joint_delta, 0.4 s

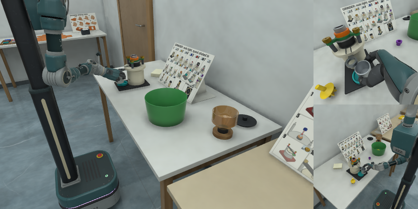R joints -12 5 -54 93 -62 -51 135, 360 135 828, 47 59 -66, 78 -63 0, 48, tips 16 15 124, 23 77 125, 7 77 125, -10 43 56, -22 42 51. Torso joints 844. Base. Camera 37 -1188 1333, 36 80 -48, 90 -43 -4

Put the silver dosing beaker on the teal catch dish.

R533456505446504503491485t502523496i499489498m500489497r500500500l501499501 B500500500
